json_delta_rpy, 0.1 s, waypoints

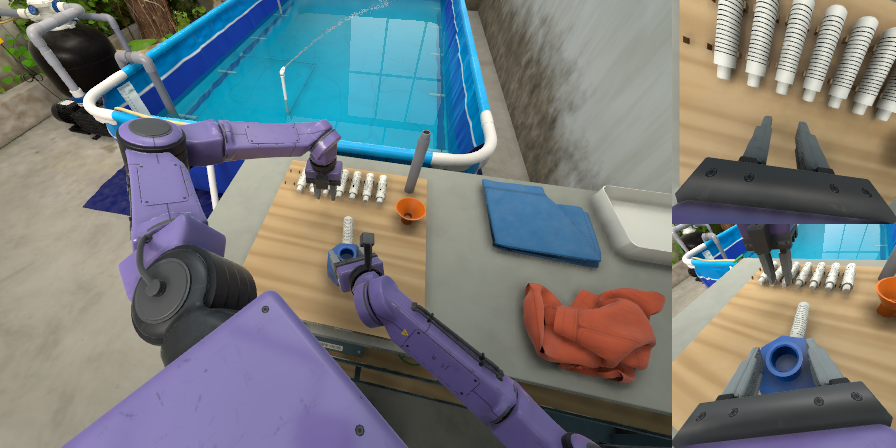R 357 293 98, 37 75 -55, 90 -44 0, 60. L 465 493 78, 8 6 -100, 63 -77 1, 34. Base. Head 47 53. Camera 101 55 677, 41 44 -80, 73 -68 0

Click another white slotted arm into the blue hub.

{"right": {"position": {"x": 0.4, "y": -0.4, "z": 0.5}, "rotation": {"roll": 0.0, "pitch": 0.0, "yaw": 11.5}}, "left": {"position": {"x": 13.9, "y": 68.2, "z": -4.4}, "rotation": {"roll": 0.7, "pitch": 0.1, "yaw": -2.0}}, "base": {"forward": 0.0, "left": 0.0, "turn_left": -0.1}, "head": {"pan": -0.1, "tilt": -0.1}}
